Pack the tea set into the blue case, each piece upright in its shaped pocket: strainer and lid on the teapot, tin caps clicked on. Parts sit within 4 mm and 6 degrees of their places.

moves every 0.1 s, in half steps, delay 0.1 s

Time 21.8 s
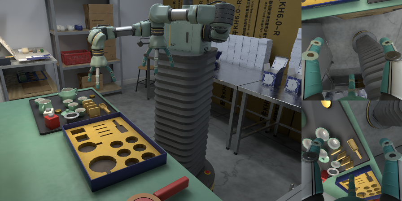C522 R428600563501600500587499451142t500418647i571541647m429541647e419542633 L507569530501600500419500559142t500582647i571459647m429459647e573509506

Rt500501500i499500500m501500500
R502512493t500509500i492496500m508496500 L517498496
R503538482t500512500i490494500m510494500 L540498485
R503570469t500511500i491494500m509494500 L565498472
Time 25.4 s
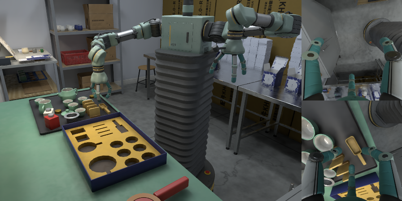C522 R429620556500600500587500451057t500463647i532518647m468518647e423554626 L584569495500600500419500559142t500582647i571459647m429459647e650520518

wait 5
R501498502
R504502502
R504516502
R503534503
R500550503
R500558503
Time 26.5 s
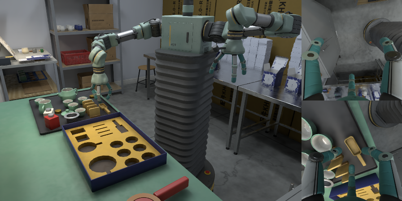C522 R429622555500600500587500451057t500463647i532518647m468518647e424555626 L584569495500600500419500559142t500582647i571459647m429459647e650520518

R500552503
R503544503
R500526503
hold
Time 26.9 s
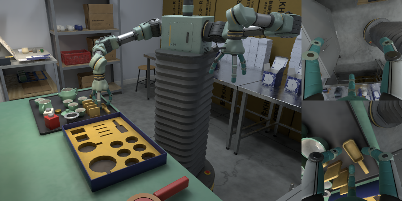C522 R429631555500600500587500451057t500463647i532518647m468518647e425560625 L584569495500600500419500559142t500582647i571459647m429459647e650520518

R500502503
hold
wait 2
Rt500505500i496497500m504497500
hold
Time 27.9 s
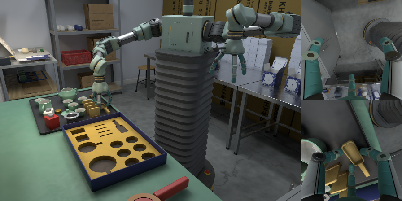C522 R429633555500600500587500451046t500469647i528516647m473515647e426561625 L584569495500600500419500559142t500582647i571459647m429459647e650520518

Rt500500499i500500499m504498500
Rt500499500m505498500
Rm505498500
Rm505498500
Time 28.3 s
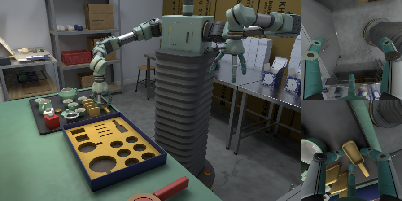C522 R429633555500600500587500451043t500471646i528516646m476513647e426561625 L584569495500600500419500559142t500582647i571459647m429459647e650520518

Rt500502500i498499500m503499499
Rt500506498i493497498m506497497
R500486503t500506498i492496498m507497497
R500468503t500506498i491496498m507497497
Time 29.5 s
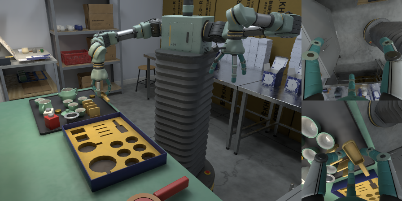C522 R429614555500600500587500451035t500476645i528516647m481509645e422550626 L584569495500600500419500559142t500582647i571459647m429459647e650520518

R500456503
hold
hold
Rm506500499
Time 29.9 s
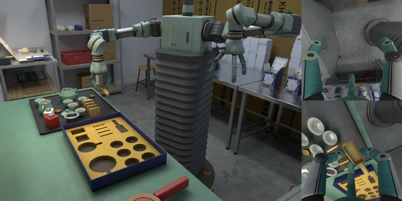C522 R429606555500600500587500451035t500476645i528516646m481509645e422545626 L584569495500600500419500559142t500582647i571459647m429459647e650520518

hold
hold
B502501500
B507502502
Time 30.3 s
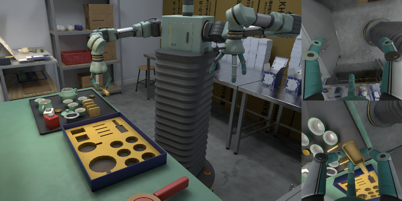C522 R429605555500600500587500451035t500476645i528516646m481509646e422545626 L584569495500600500419500559142t500582647i571459647m429459647e650520518

B514504504
B521507506
B528510508
B535512509
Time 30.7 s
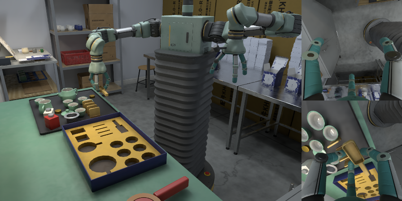C522 R428605550500600500588500452035t500476645i528516646m481509646e420545619 L584568491500600500419500558142t500582647i571459647m429459647e649520513

B540514511
B544515512
B548516513
B550517514
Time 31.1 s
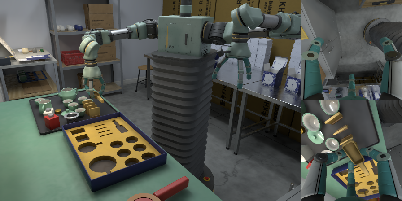C522 R426606527500600500589500455035t500476645i528516646m481509646e415545597 L583569474500600500417500556142t500582647i571459647m429459647e648520500

B551517514
B551517514
B551517514
R501496504 B548517513
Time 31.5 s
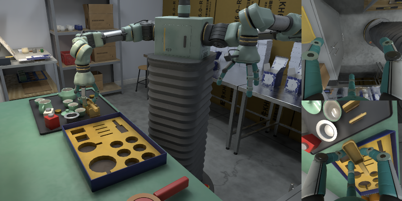C522 R423606500500600500591500459035t500476645i528516646m481509646e410545570 L583569453500600500415500552142t500582647i571459647m429459647e646520482

B545515512
B540514511
Ri492496498m506501498 B535512510
B529510508
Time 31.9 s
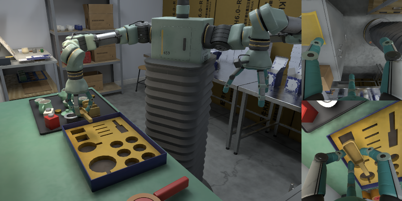C522 R422606475500600500593500462035t500476645i528516646m481509646e406545545 L583569434500600501413500549142t500582647i571459647m429459647e646520466

B523507506
Rm505499498 B515505504
B508503502
hold
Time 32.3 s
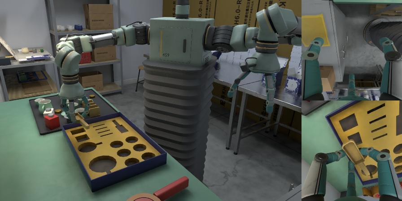C522 R422606462500600500593500464035t500476645i528516647m482509646e405545532 L584569424500600501412500547142t500582647i571459647m429459647e646520457

hold
hold
hold
hold
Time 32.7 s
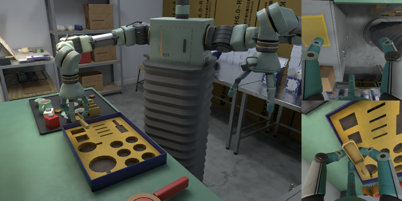C522 R422605462500600500593500464035t500476645i528516647m481508645e405545531 L584568425500600500412500547142t500582647i571459647m429459647e646520456

R507502505500484500500
R516502513500470500500
R524502519500458500500
R525502521500454500500m505500498
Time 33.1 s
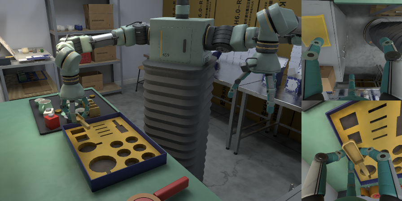C522 R423606462500600500595500470035t500476645i528516647m481508645e405545531 L584569424500600501412500547142t500582647i571459647m429459647e646520456

R525502521500452500500
R524502519500452500500
R525504518499450498500
R525504518500450500500
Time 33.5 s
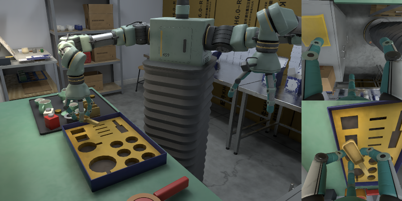C522 R427607465500600500600500496035t500476645i528516647m482508645e404544532 L584569424500600500412500547142t500582647i571459647m429459647e646520456

R525504518500450500500
R525502518500452500500m505501499
R524504519500452500500
R527504519499452498500
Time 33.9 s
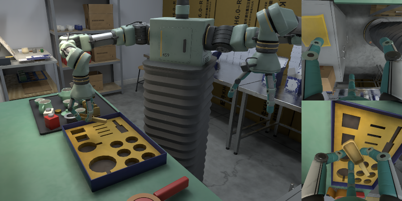C522 R431608468499600500597501524035t500476645i528516647m482508645e404544533 L584569424500600500412500547142t500582647i571459647m429459647e646520456

R525504518499452498500
R525504518502452499500
R524504519500452500500
R525504518500452500500
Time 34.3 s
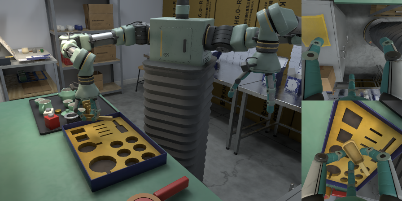C522 R436609470500600500587500550035t500476645i528516647m481509645e403543533 L584569424500600500412500547142t500582647i571459647m429459647e646520456

R525504518500452500500
R524504519500452500500
R525504521500452500500
R524504519500452500500
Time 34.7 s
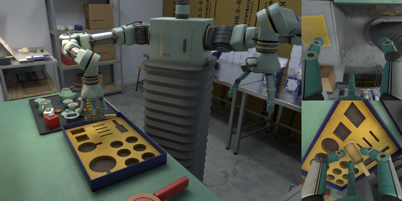C522 R440610473500600500570500571035t500476645i528516647m481509645e403542533 L584569424500600500412500547142t500582647i571459647m429459647e646520456

R525504518500452500500
R525504518500452500500
R527504519500452500500
R527504519502452499500
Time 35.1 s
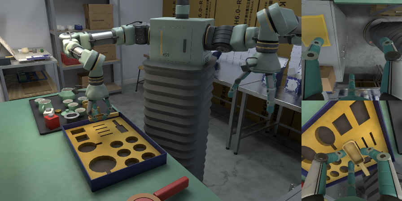C522 R444611475500600500548500588035t500476645i528516647m481509645e404542532 L584569424500600500412500547142t500582647i571459647m429459647e646520456

R525504518500450497500
R525504518499450498500
R524504519500452500500
R524504519500452500500
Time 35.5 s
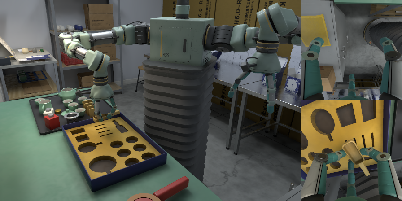C522 R448612478500600500522500598035t500476645i528516647m481509645e404541532 L584569424500600500412500547142t500582647i571459647m429459647e646520456

R524504519500452500500
R524506519500452500500
R525504518500452500500
R525504518500452500500
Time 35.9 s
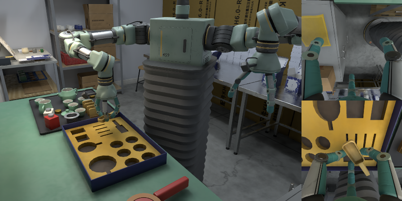C522 R452613481500600500495500600035t500476645i528516647m481509645e404540531 L584569424500600500412500547142t500582647i571459647m429459647e646520456

R525506518500452500500
R525506518499452498500
R524506519499452498500
R525506521500452500500
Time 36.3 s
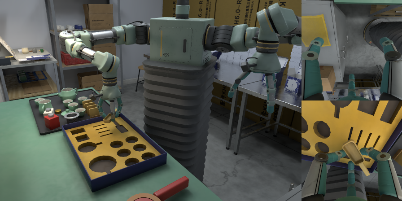C522 R456614483500600500468500595035t500476645i528516647m481509645e405539529 L584569424500600500412500547142t500582647i571459647m429459647e646520456

R524506519500452500500
R525506518500450500500
R525508518500452500500
R525508518500452500500
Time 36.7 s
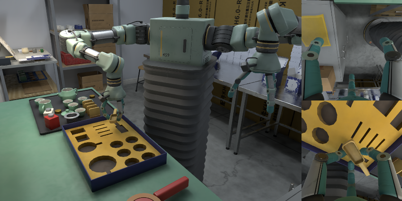C522 R460616486500600500443500582035t500476645i528516647m481509645e406539527 L584569424500600500412500547142t500582647i571459647m429459647e646520456

R524510519500452500500
R524510519500452500500
R523514518500454500500
R520518517500460500500
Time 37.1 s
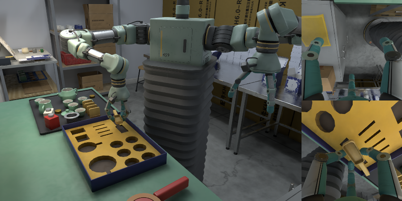C522 R464617488500600500423500564035t500476645i528516647m481509645e408538524 L584569424500600500412500547142t500582647i571459647m429459647e646520456

R513520513499474498500
R506518508
R501514504
R500510503500498500500
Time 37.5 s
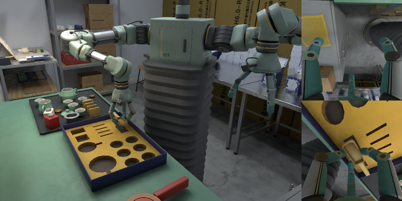C522 R467621490500600500413500549035t500476645i528516647m481509645e409540523 L584569424500600500412500547142t500582647i571459647m429459647e646520456

R500506503
hold
R500500503
R500500503
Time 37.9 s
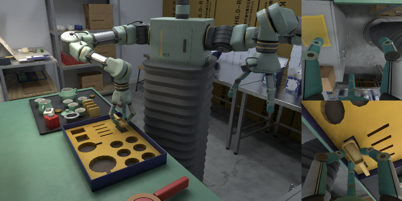C522 R467622490500600500412500548035t500476645i528516647m481509645e409541522 L584569424500600500412500547142t500582647i571459647m429459647e646520456

hold
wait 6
R498502504
R495508507
R495514507
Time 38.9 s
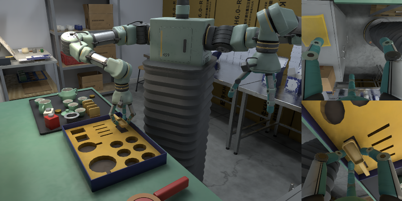C522 R467623490500600500412500548035t500476645i528516647m481509645e409541522 L584569424500600500412500547142t500582647i571459647m429459647e646520456

R495518507500498500500
R497520505
R497522505
R498522504
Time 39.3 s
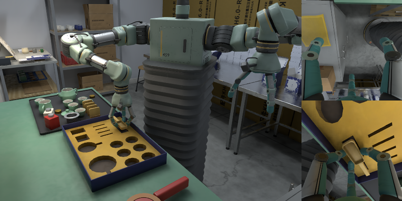C522 R466626491500600500412500548035t500476645i528516647m481509645e409543523 L584569424500600500412500547142t500582647i571459647m429459647e646520456

R500520503
R500514503
hold
hold
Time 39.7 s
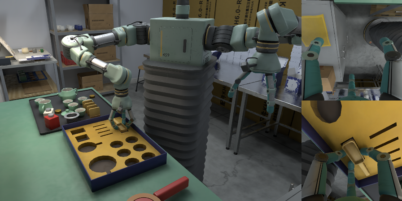C522 R466629491500600500412500548035t500476645i528516646m481509646e409545523 L584569424500600500412500547142t500582647i571459647m429459647e646520456

hold
Rt500501500i496498499m503501499
Rt500499500i499500500m500499500
Rt500498500i501501500m499501500
Rt500497500i503502500m498502500
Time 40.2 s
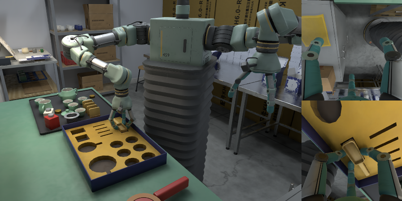C522 R466629491500600500412500548035t500476646i528516646m481508646e409545523 L584569424500600500412500547142t500582647i571459647m429459647e646520456

Rt500496500i504502500m497503500
Rt500491500i508505500m489509500
Rt500488501i510506501m486511501
Rt500488501i511506501m485512501
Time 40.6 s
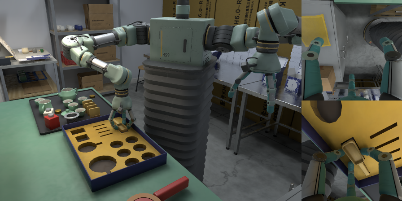C522 R467629491500600500412500548043t500471646i530517646m477511645e409545523 L584569424500600500412500547142t500582647i571459647m429459647e646520456

Rt500490501i509506501m488509501
Ri508504501m491507500
R498488504t500499500i501500501m498501501
R497462505t500506499i493496499m507496499
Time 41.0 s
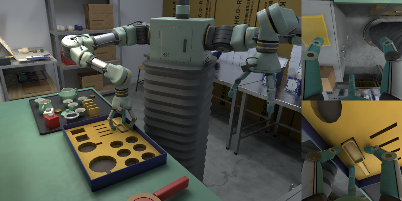C522 R467629491500600500412500548069t500458647i538522646m464521646e409545523 L584569424500600500412500547142t500582647i571459647m429459647e646520456

R480438514500506500500t500509499i490494499m510493499
R452424532500514500500
R420430551500522500500t500499501i499500501m499500501
R399448566500528500500t500497501
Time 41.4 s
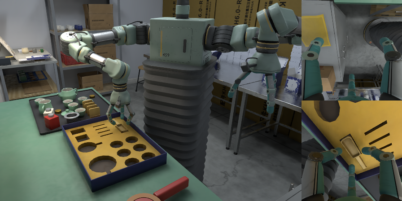C522 R464622492500600500413500550053t500465646i531518646m471517645e407540526 L584569424500600500412500547142t500582647i571459647m429459647e646520456

R389466576500530500500
R384482583502532499500e458478652 L498496504e497498497
R386488585502534499500
R387492586500534500500
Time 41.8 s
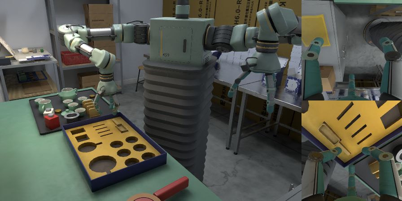C522 R446615503500600500423500563058t500463647i532519647m468518646e397534549 L584569424500600500412500547142t500582647i571459647m429459647e646520456

R390492589500534500500
R391492591500532500500
R393494594501532502500
R396494597501532502500
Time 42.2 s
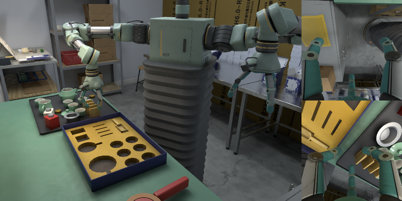C522 R428614517501600500436501577058t500463647i533519647m468519646e395534576 L584569424500600500412500547142t500582647i571459647m429459647e646520456

R398494600501534502500
R401494603501534502500
R404492603500534500500
R406492606500532500500
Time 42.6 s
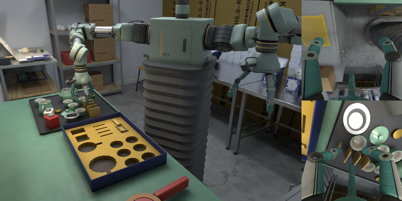C522 R413613531501600500450500586058t500463647i533519647m468519646e400535600 L584569424500600500412500547142t500582647i571459647m429459647e646520456

R408492608501532502500e552522600
R410494611501534502500
R414494613501534502500
R417494616501534502500
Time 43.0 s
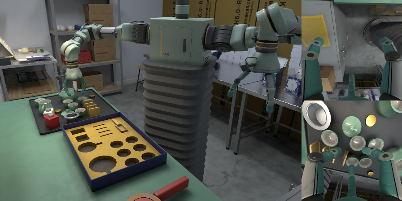C522 R395612550501600500469500595058t500463647i533519647m468519646e408539618 L584569424500600500412500547142t500582647i571459647m429459647e646520456

R421494618501532502500e548512564
R422494619501532502500e542514551
R427496618500532500500
R430500616500532500500
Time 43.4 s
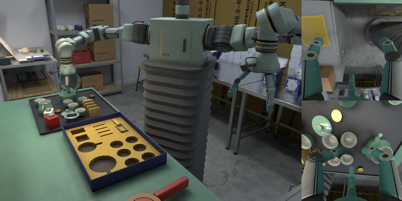C522 R382612569500600500487500599058t500463647i533519647m468519646e416541629 L584569424500600500412500547142t500582647i571459647m429459647e646520456

R442508603500528500500
R457514580501522502500
R474514553
hold
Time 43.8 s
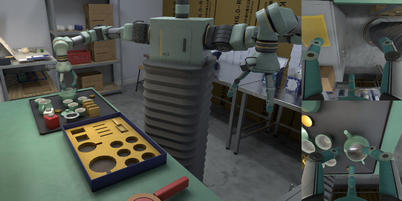C522 R371613586501600499503501600058t500463647i533519647m468519646e421542634 L584568424500600500412500547142t500582647i571459647m429459647e646520456

hold
hold
hold
hold
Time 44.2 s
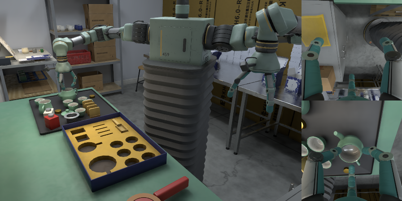C522 R369614589500600500506500600058t500463647i533519647m468519646e421542635 L584569424500600500412500547142t500582647i571459647m429459647e646520456

R501498502500502500500
Rt500496500i503502500m496502500
R503498500t500487500i511506500m489506500
R504500499t500480500i518510500m482510500
R506502498500498500500t500482500i516509500m483510500
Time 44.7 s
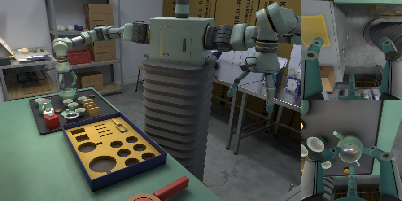C522 R369614589500600500507500600066t500458647i535521647m465520647e421542635 L584568424500600500412500547142t500582647i571459647m429459647e646520456

R506502498
R506502498m495503500
R506504501
R506504501498498501500t500499500i501501500
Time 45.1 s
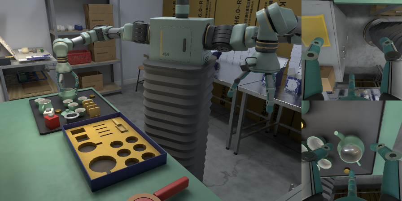C522 R370615589500600500506500600102t500441647i551529647m448530647e421542635 L584568424500600500412500547142t500582647i571459647m429459647e646520456

R506504501
R506502501
R506504501500498500500e499508498
R504516499e496510495
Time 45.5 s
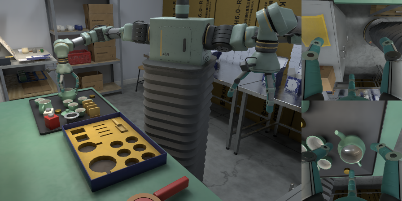C522 R370616588500600500505500600103t500440647i551530647m448530647e422542635 L584568424500600500412500547142t500582647i571459647m429459647e646520456

R503532500e494512492
R503544500e491514489
R501550502e491512489
R501546502e491512489
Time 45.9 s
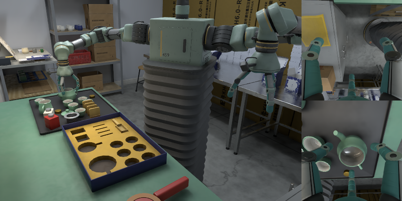C522 R371621588500600500504500600103t500440647i551530647m448530647e421544634 L584568424500600500412500547142t500582647i571459647m429459647e646520456

R501536502e492508491
R503522503e495506494
Re497502497
hold
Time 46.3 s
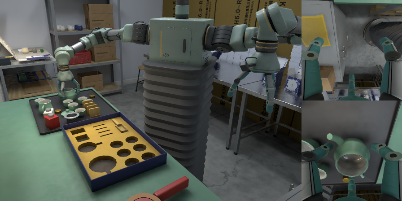C522 R371628588501600500504500600103t500440647i551530647m448530647e420546633 L584568424500600500412500547142t500582647i571459647m429459647e646520456

hold
R503496500
hold
Rt500506500i497498500m504498500
hold
Ri497498500m504498500
